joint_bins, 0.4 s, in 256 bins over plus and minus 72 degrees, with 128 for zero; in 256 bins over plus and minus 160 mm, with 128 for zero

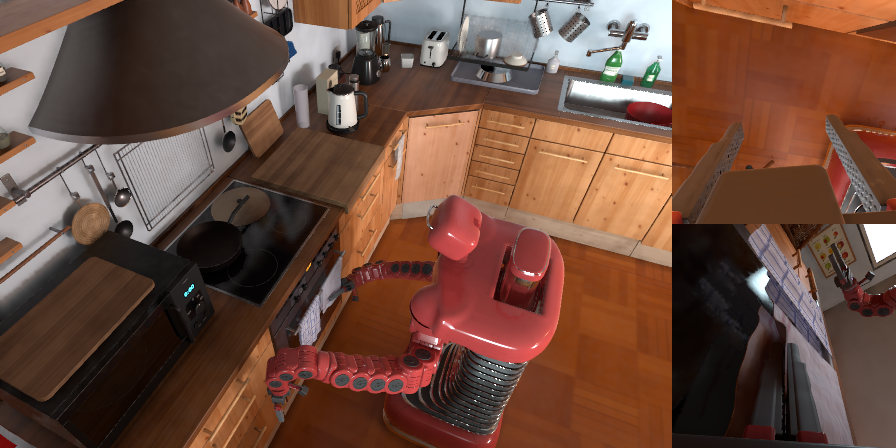R joints 80 10 -29 0 51 -31 -78, 590 -1 571, 22 94 27, -77 0 64, 2. L joints 93 37 -29 5 22 -39 -10, 493 556 709, 1 0 -100, 27 -96 0, 80. Torso joints 298. Camera 12 1071 2206, 32 -64 -69, -91 -42 -3

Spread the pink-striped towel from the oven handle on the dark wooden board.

129 125 128 131 119 126 134 0 128 128 128 128 128 128 128 255 128
